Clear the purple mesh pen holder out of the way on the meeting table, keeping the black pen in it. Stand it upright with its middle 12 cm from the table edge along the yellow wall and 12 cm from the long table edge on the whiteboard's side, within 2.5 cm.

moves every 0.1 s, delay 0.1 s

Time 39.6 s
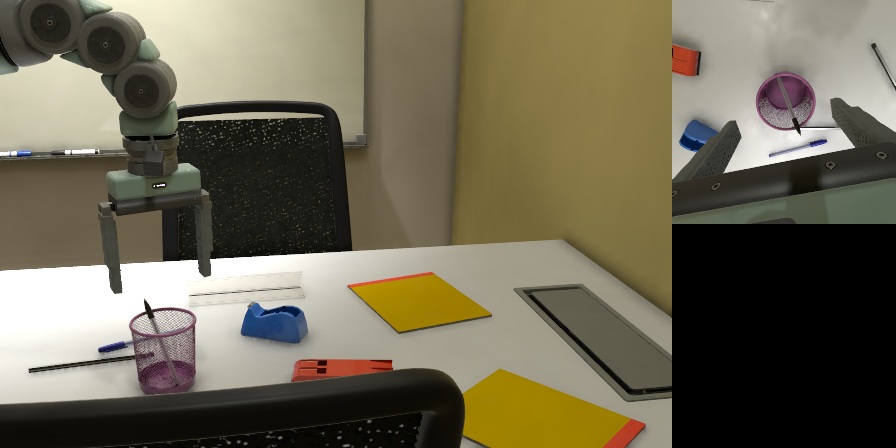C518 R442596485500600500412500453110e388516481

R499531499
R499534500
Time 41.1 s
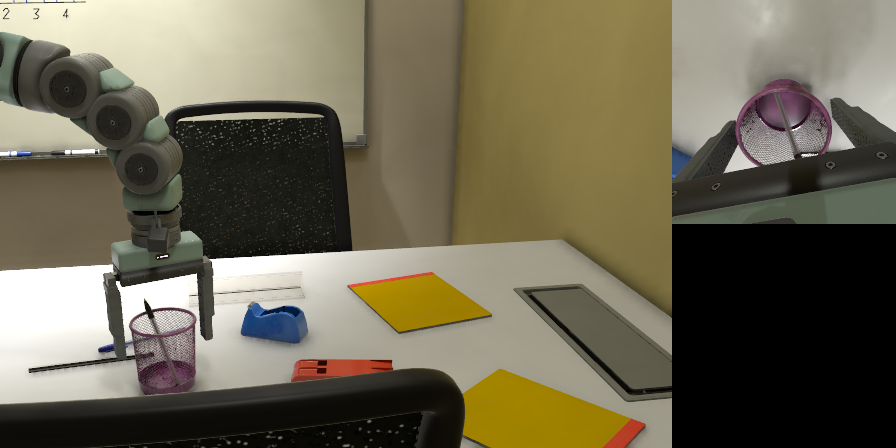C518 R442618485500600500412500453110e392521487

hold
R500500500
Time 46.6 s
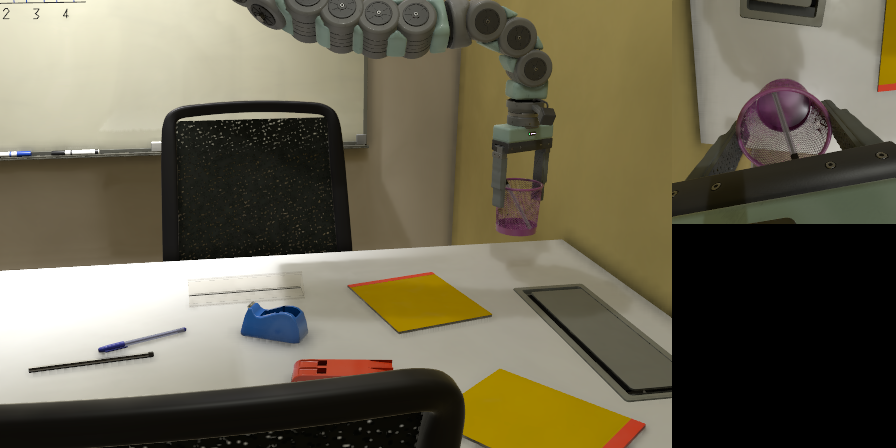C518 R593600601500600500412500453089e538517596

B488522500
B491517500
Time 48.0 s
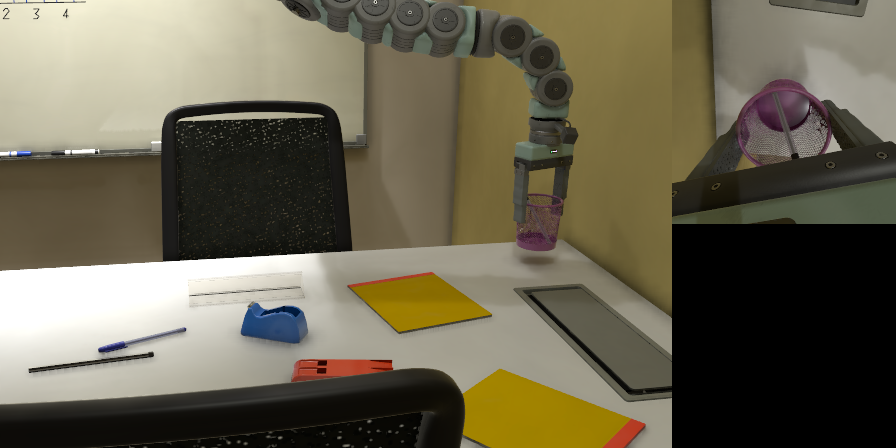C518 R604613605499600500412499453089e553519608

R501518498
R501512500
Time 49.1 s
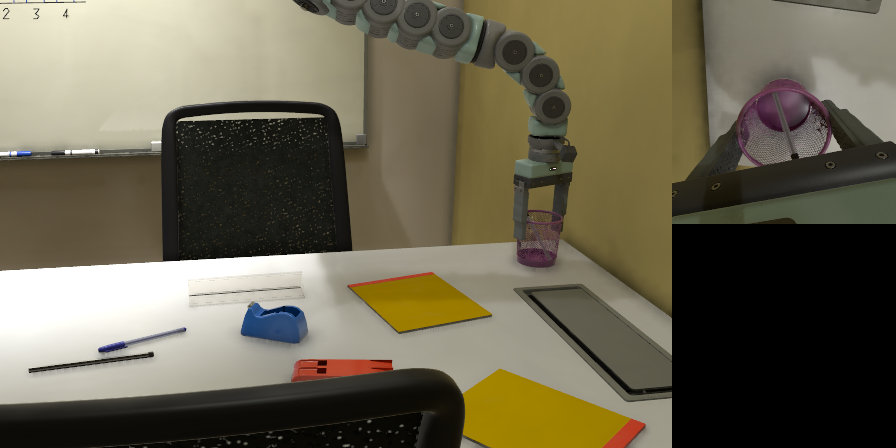C518 R605618604500600500412500453089e555520609

hold
hold
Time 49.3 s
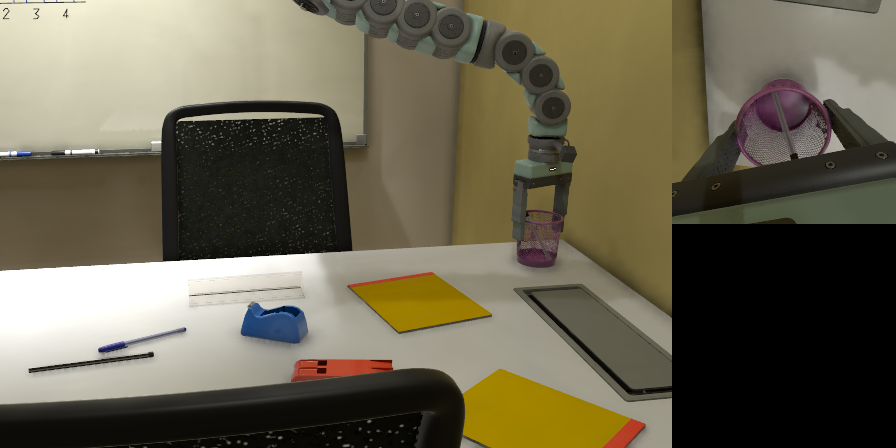C518 R604619604500600500412500453103e555520609

hold
hold
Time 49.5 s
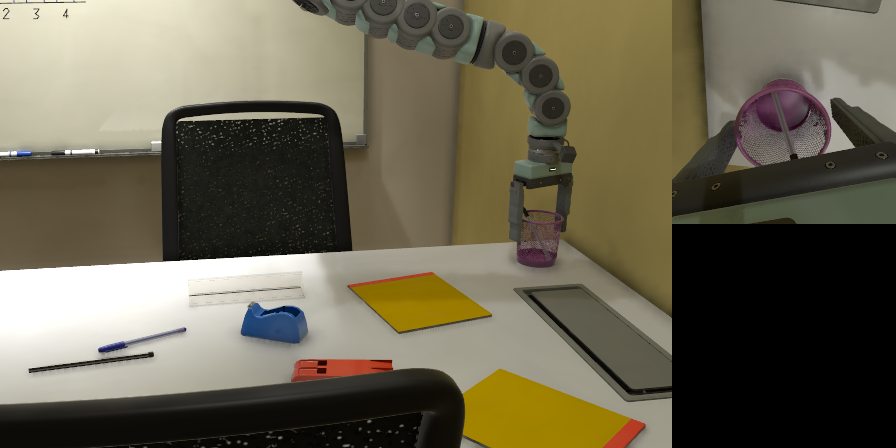C518 R604619604500600500412500453110e555520609

R500496500
R501489500
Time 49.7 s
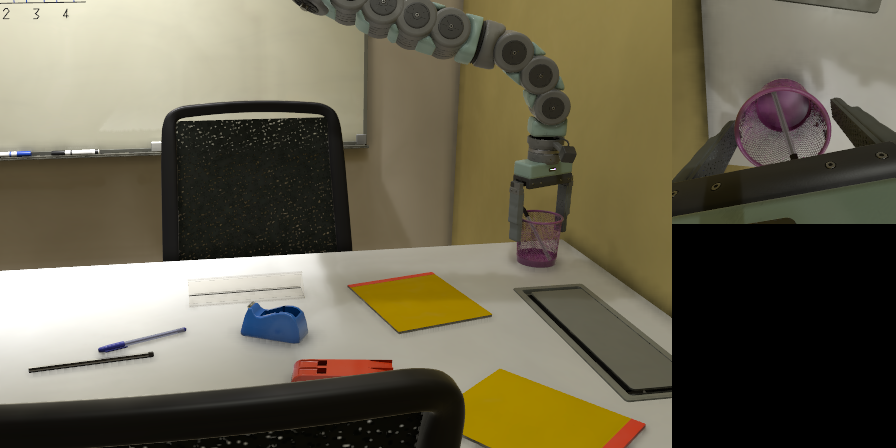C518 R604618604500600500412500453110e555520609

R502480500
R502470500
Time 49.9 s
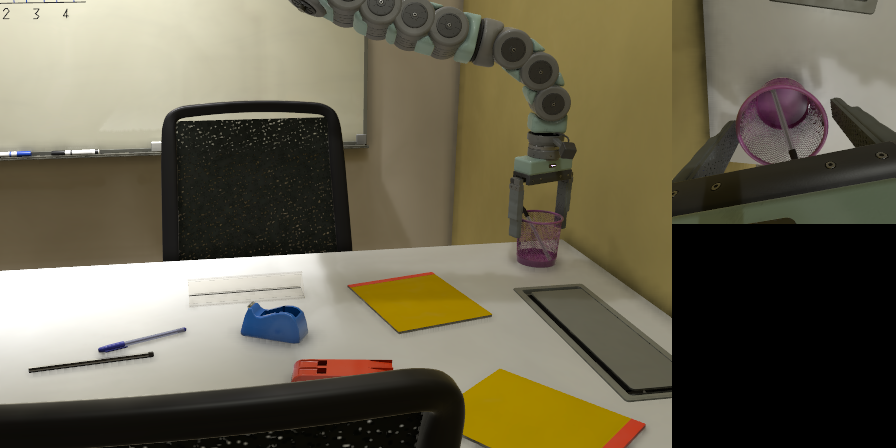C518 R605614604500600500412500453110e554519608

R499463501
R497460499
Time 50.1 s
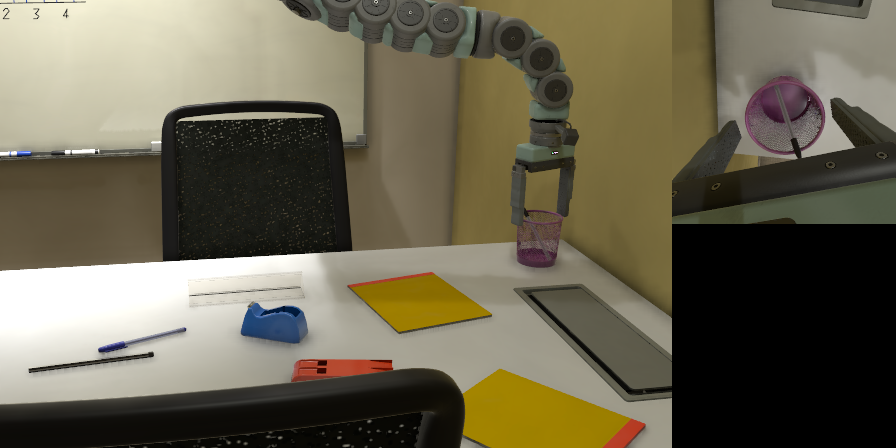C518 R605606604500600500412500453110e551518606

R495462499
R493468499e492487488
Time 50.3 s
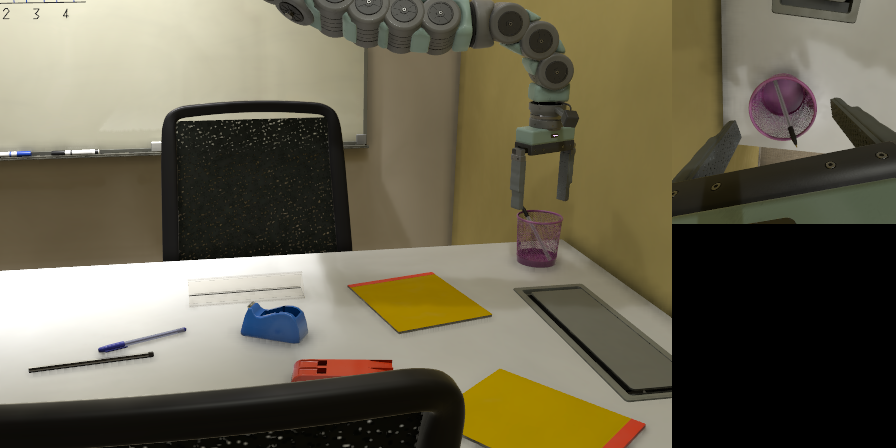C518 R604600604501600500412501453110e550517605

R491477499e493489491
R494483500
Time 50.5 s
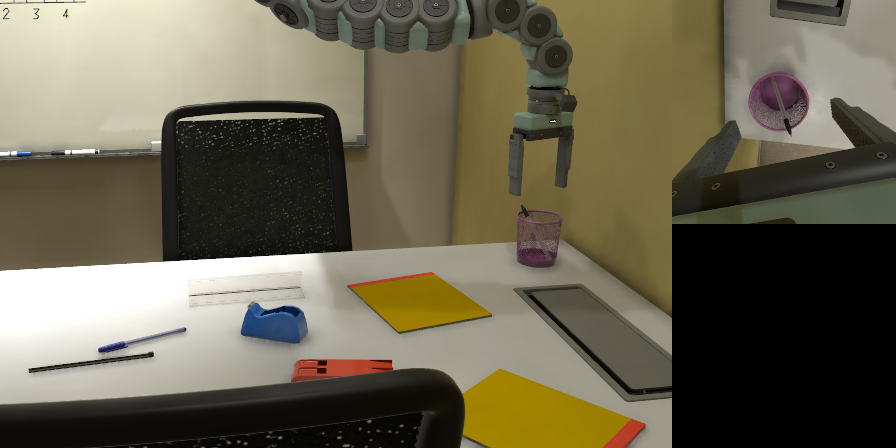C518 R602594604501600499412500453110e548514602

R496490500
hold
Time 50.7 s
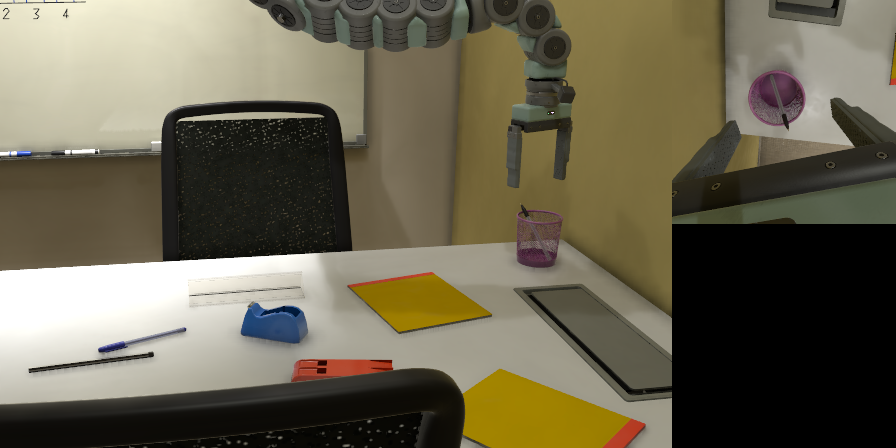C518 R601591604501600500412500453110e547512600

hold
hold
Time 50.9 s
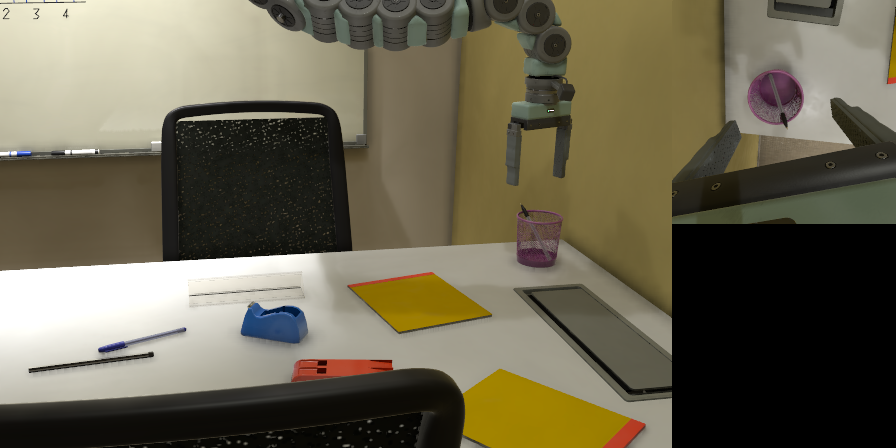C518 R601590604500600500412500453110e547512600

hold
hold
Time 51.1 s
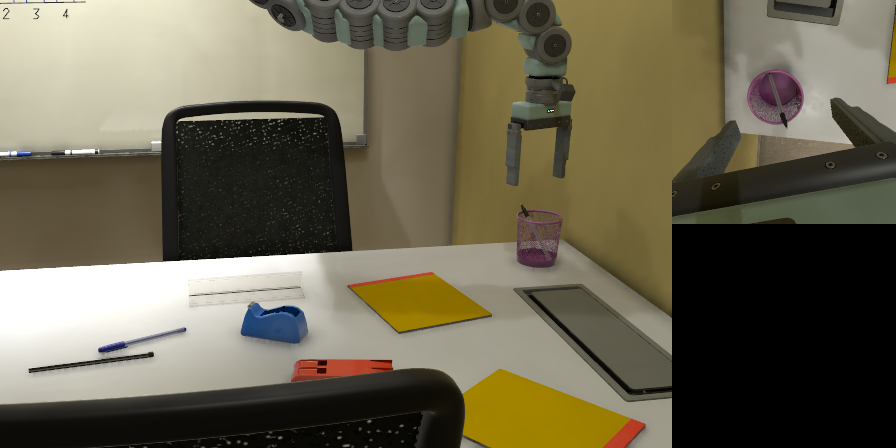C518 R601590604500600500412500453110e547512600

hold
hold
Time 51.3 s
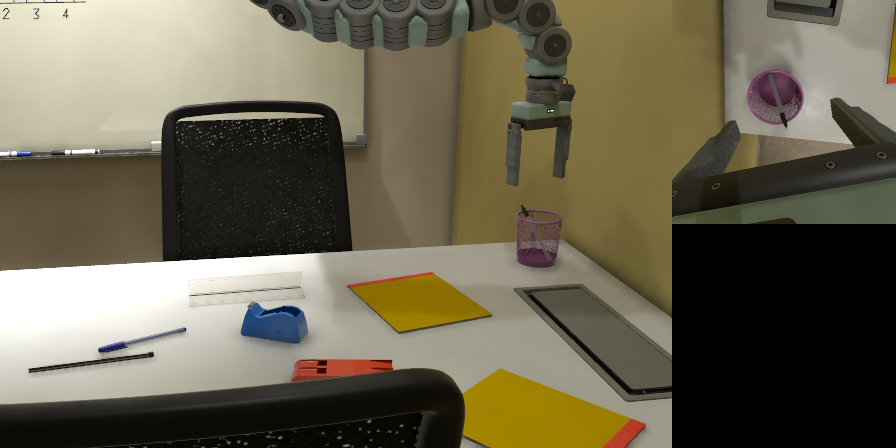C518 R601590604500600500412500453110e547512600

hold
hold
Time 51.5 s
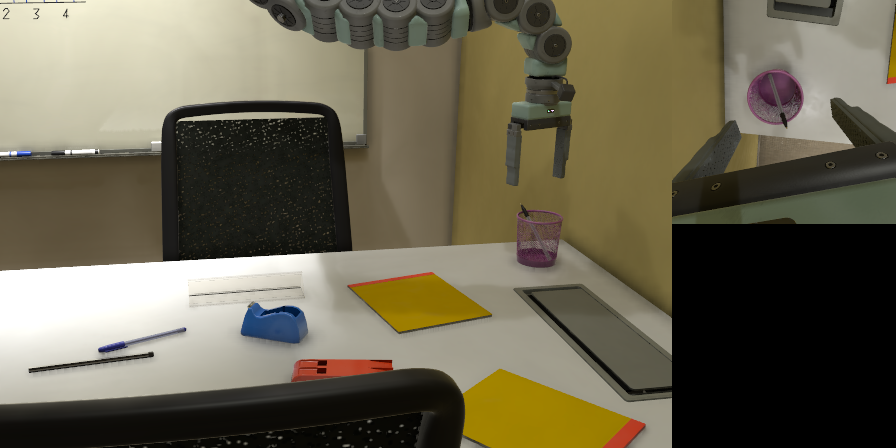C518 R601590604500600500412500453110e547512600

hold
hold
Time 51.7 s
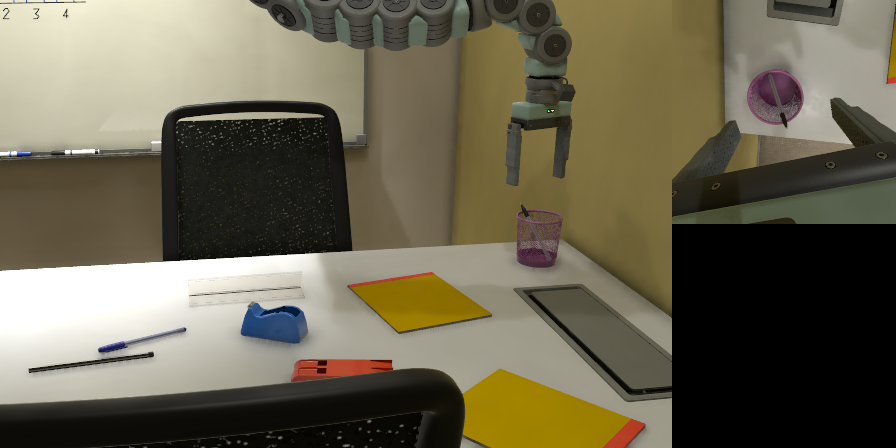C518 R601590604500600500412500453110e547512600

done
